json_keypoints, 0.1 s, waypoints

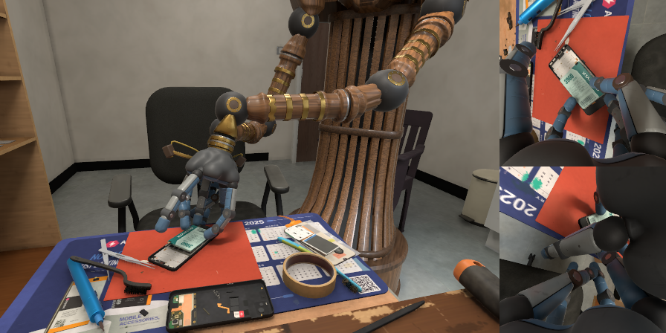R 810 -191 656, 68 26 -68, 46 -88 12, 0, tips 0 27 161, 32 5 189, -1 36 190, -32 4 190. L 879 -143 685, 48 -1 -88, 6 -100 4, 44, tips 0 32 180, 115 0 177, 0 -32 180, -129 0 171. Camera 1276 241 1006, -81 -50 -31, -53 85 1
{"right": {"points": [728.4, -222.8, 738.1, 805.5, -182.5, 654.9, 814.8, -200.1, 657.4], "thumb": [0.0, 27.5, 160.6], "index": [32.0, 5.0, 189.3], "middle": [-0.9, 35.6, 190.0], "ring": [-32.1, 3.7, 189.7]}, "left": {"points": [821.9, -141.5, 790.4, 881.3, -174.6, 686.5, 877.6, -110.7, 683.7], "thumb": [0.0, 31.6, 179.8], "index": [115.2, 0.0, 176.7], "middle": [0.3, -32.1, 179.6], "ring": [-129.1, 0.0, 171.0]}}

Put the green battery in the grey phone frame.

{"right": {"points": [729.2, -221.7, 736.0, 805.0, -182.1, 651.4, 814.3, -199.6, 653.9], "thumb": [0.0, 28.6, 159.5], "index": [20.2, 3.3, 186.3], "middle": [-0.9, 33.0, 189.5], "ring": [-31.6, 3.6, 189.4]}, "left": {"points": [821.1, -142.8, 786.9, 880.4, -167.8, 682.7, 877.5, -118.3, 680.9], "thumb": [0.0, 19.4, 174.5], "index": [115.3, 0.0, 176.6], "middle": [-0.5, -15.4, 172.1], "ring": [-130.2, 0.0, 170.6]}}
